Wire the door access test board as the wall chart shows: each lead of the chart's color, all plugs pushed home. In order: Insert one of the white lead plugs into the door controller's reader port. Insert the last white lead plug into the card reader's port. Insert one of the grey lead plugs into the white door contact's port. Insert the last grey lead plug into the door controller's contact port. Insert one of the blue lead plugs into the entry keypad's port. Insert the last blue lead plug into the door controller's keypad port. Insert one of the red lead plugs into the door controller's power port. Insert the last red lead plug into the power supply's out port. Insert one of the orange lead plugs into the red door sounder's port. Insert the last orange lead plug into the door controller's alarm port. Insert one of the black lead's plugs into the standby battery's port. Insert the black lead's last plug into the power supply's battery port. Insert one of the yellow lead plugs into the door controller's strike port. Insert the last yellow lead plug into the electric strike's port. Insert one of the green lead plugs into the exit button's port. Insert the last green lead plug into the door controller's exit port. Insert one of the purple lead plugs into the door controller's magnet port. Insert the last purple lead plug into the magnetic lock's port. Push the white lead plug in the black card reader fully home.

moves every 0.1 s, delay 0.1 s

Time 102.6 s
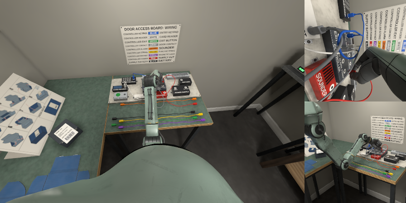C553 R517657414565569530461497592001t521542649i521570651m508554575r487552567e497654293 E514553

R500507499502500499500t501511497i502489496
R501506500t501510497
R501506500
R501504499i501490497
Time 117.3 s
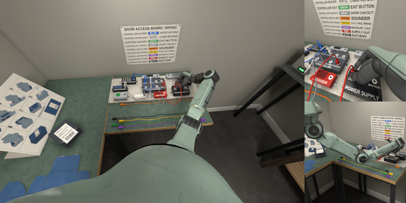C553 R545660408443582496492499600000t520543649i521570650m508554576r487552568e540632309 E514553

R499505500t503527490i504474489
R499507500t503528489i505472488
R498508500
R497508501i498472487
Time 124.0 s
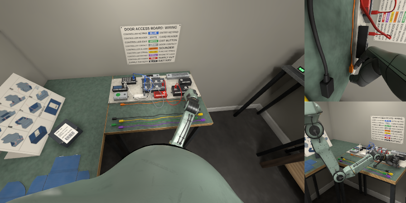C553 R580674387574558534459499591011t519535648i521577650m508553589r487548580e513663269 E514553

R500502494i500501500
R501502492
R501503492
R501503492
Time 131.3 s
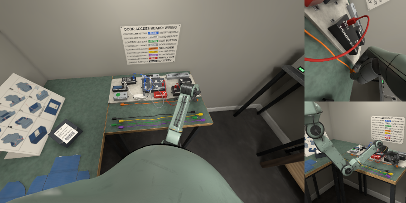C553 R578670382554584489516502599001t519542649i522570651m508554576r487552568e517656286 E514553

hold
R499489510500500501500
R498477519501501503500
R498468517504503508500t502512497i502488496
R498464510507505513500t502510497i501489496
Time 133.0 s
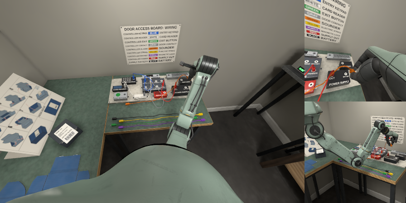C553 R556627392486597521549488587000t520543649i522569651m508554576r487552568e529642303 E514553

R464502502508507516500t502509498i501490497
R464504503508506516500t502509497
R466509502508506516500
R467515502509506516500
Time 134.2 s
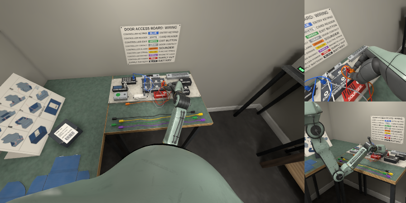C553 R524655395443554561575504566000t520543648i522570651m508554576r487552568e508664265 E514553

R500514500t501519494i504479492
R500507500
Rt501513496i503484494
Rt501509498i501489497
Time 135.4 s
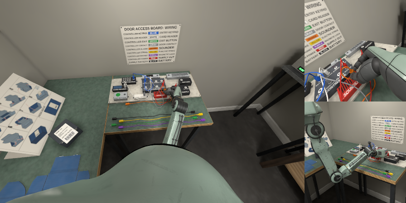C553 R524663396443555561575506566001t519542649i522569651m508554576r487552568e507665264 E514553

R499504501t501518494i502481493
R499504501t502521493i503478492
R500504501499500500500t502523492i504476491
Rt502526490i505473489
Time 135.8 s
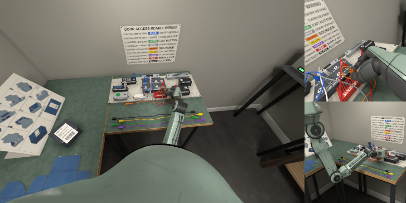C553 R524663396443555561575505566000t520542649i522569651m508554576r487552568e507665264 E514553

Rt502528489i504471487
Rt502529488i504470486
Rt503530488i505469486
R499504500t502531487i504468485
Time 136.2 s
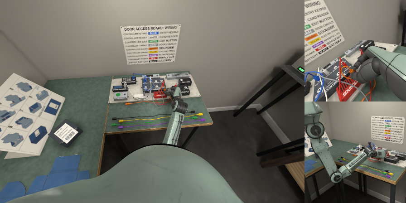C553 R524664396443555560575506566000t520542649i523568651m508554576r487552568e507665264 E514553

R499507501t503532487
R498509501
R498510501
R499511501
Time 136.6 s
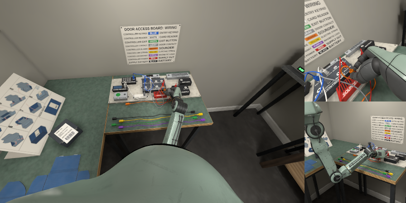C553 R524664396443555561575505566000t520542649i523568651m508554576r487552568e507665264 E514553

R498513501
hold
R498509502
hold
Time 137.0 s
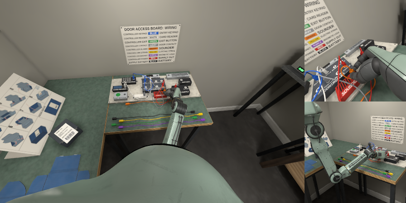C553 R524665396443555561575505566000t521542649i523568651m508554576r487552568e507665264 E514553

hold
R499505501t502529489i504471487m500500501
R500502500t501516494i502485493m500499505r500498504
R500501500t499500498i499503498m500498509r500499507
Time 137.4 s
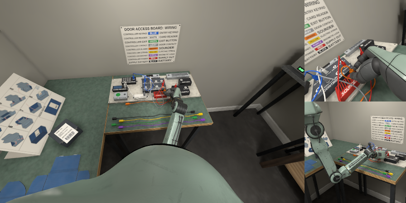C553 R524665396443555561575506566000t521542649i523569651m508554577r487551568e507665264 E514553

Rt499493499i498510499m500499508r500497510
Rt499492500m500500507r500498508
Rt499492500i498508500m499502505r500498506
Rt499494500i499502500m499500504
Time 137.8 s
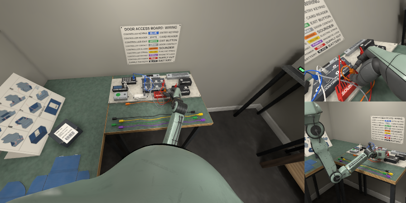C553 R524666396443555560575506566011t520535648i521578650m508553587r487548579e507665263 E514553

R501499499t499496500m500500504r500500501
R506493494t499498501m500500504
R511485489i500499500m500500503
R511472488499497499500t500502500
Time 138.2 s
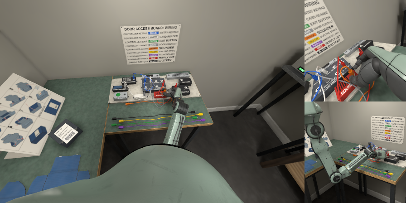C553 R526663394443555560575506566015t519531649i520579650m508553591r487548580e507665263 E514553

R508461489498494498500t500503500m500500499
R502453494498492497500m500500498
R497449497498490496500t500502500
R487449498497490496500
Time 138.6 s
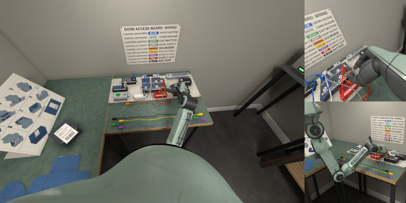C553 R528643389439560553568505573012t519534649i521578650m508553590r487548580e514662272 E514553

R477455496497490497500
R464470494497489497500
R454485492497489496500
R450497491497490496500
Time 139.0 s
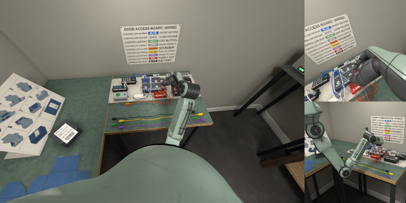C553 R516630387436564542558505581011t519534649i521578650m508553590r487548580e515658281 E514553

R449504491497490497500
R450508491497490497500
R450509491497490497500
R450509490497490497500
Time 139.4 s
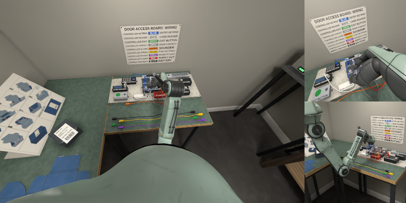C553 R490633382435570528545506589011t519534649i521578650m508553590r487548580e507659282 E514553

R450509490497490497500
R451512491497490497500
R453517492498490497500
R459526493498491497500
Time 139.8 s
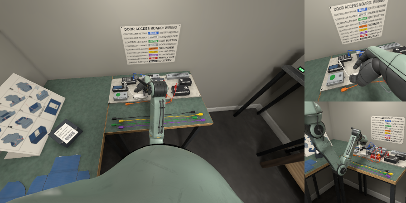C553 R471638378435574517533508594011t519534649i521578650m508553590r487548580e501660281 E514553

R467535494497491497500
R479541497497491497500
R488542499498492498500
R493536500499495499500
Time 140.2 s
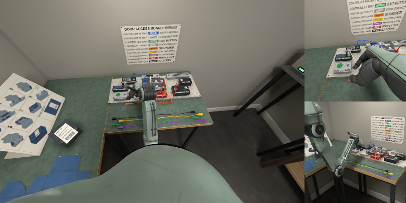C553 R458656375438578503518511598011t519534649i521578650m508553590r487548580e497662274 E514553

R496528499
R498517500
R499507500
R500502500
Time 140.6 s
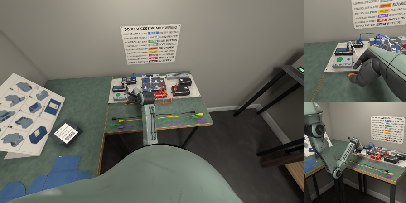C553 R456664375438578502517511598011t519534649i521578650m508553590r487548580e497664270 E514553

hold
hold
R495507501
R489515501500500499500
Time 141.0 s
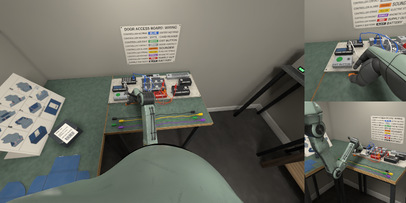C553 R455666375438578502517511598011t519534649i521578650m508553590r487548580e497664270 E514553

R489516501
R493514501
R496511500
R499509500
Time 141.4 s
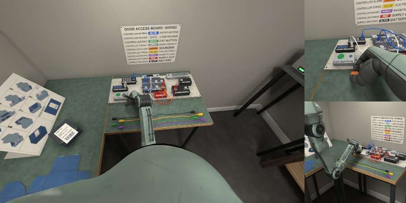C553 R452672376439579502517511598011t519534649i521578650m508553590r487548580e496664267 E514553

R500505500
R500502499
R500501497
R500501494
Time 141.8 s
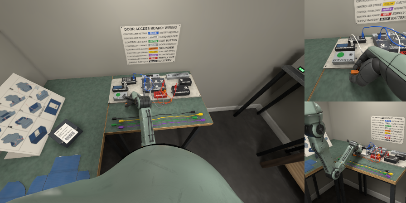C553 R452674375438579502517511598011t519534649i521577650m508552590r487548580e496665266 E514553

R501502493
R501503493
R501503492
R500503492
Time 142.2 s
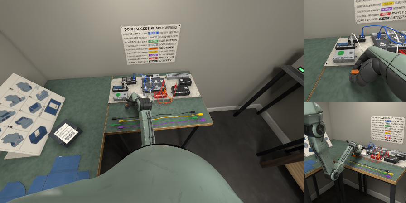C553 R452675372439579502517511598012t519534649i521578650m508552590r487548580e497665263 E514553

R500501493
R501499494
R501493497
R501488501501498500500
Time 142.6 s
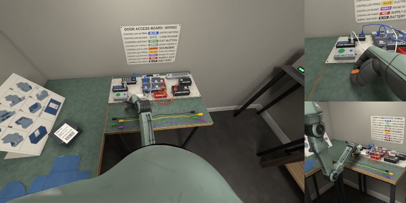C553 R452674369439579502517511598011t519534649i521578650m508552590r487548580e497666261 E514553

R504487504502493500500
R507490505502488500500
R508494506502485500500
R509496505502485500500
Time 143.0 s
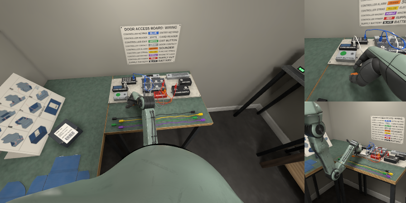C553 R455669371439579495501507600011t519534649i521578650m508552590r487548580e498664267 E514553

R510496505503486500500
R509497504503487500500
R506498503501492500500
R503499502500497500500
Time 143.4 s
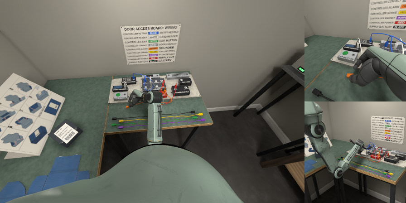C553 R458668372440579487483504599011t519534649i521578650m508552590r487548580e500663274 E514553

R501500500500499500500
hold
hold
hold
R494507500501493497500t500502500i500499500
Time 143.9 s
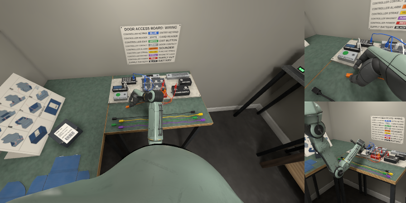C553 R459668372441579486483504598011t519534649i521578650m508552590r487548580e500662274 E514553

R489514500502486495500t500503499i500498499m500500499r500500499
R490515500501486495500t501507498i501494498m500500497r500501497
R493513500501490496500t500501500i499500500m499500500r500501500
R496511499501495498500t500503500i500498500m500500499r500500499
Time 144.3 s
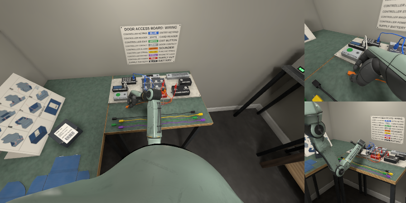C553 R456673372448583479468504595007t520538648i521575649m508553589r487548579e499661278 E514553

R498509499t501506499i501494499m500500497r500500497
R499507499t501510497i502490497
Rt499495501i499504501m500500502r500500503
Ri499506502m500500503
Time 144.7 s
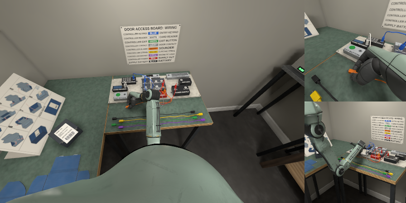C553 R455676372451584478463503593001t521541647i522571648m508553586r487549576e499661278 E514553

Rt498493502i498507502r500500505
Ri499505501m500500501
Rt499497501i500500501m500500501r500500501
Ri500498501
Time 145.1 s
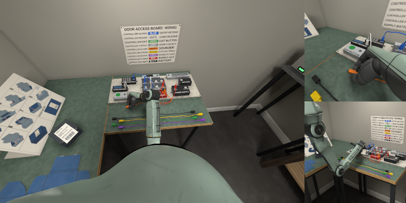C553 R455676372450584478464503593005t520539648i521574649m508552589r487548580e499661278 E514553

hold
Ri500496500r500501500
Ri500495500
Ri500494500
Ri501493500
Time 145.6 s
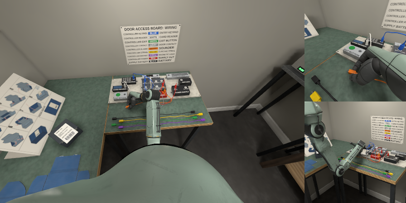C553 R455676372450584479464502593006t520537649i521571651m508552589r487548579e499661278 E514553

Ri501492499
Ri502490498
Rt500502500i501494499
Rt500508498i502490497m500500499r500500499
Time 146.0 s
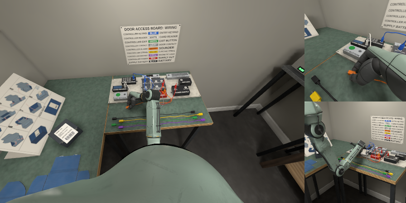C553 R455676372450584479464502593003t520537649i522566651m508552589r487548579e499661278 E514553

Rt501516496i503483494m500500496r500500497
Rt501522493i504477491r500500496
Rm500500496
R499504500m500500496r500500497
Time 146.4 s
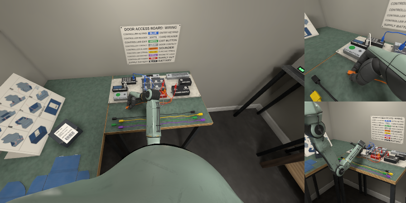C553 R455676372451584478464503593002t520538649i522565651m508553586r487548576e499661278 E514553

Rm500500496r500500497
Rm500500496r500500497
Rm500500496r500501497
Rr500501497
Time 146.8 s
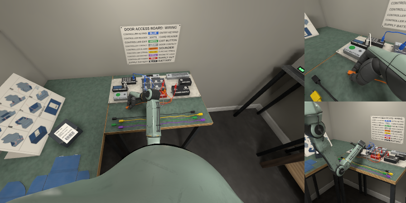C553 R455676372450584477463504593002t520538649i522565651m508553581r487548572e499661279 E514553

Rm500500497r500501497
R499499500
R499492500m500501498r500501498
R500487500t502519495i503480493m500501498
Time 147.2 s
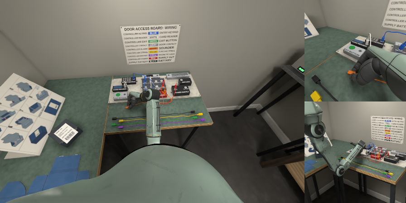C553 R455675372451584477464504593002t519538649i522565651m508553577r487549569e499661279 E514553

R501487500t502513497i502486495m500501498r499502499
R500490500t502510498i502488496r499502499
Ri502490497
R500499500t503514496i501492497
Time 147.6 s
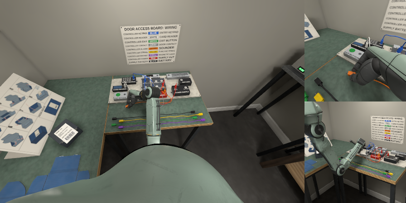C553 R455671372450584478464503593004t519535650i522562650m508554575r486551568e499660280 E514553

Rt503515496i501493498
hold
hold
R500485501500500499500
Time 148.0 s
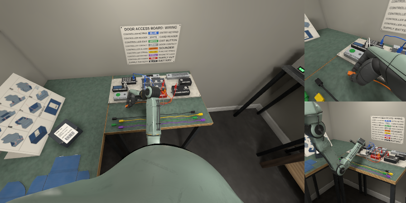C553 R455670372450584477464504593003t519536649i522564651m508554575r486552567e499660280 E514553

R500470501501500498500t503512497i502490497
R501461501503500492500t503513496i502489496
R502458502505501486500t503515496i502487495m500500501
R503458504507501483500t502517495i502484494
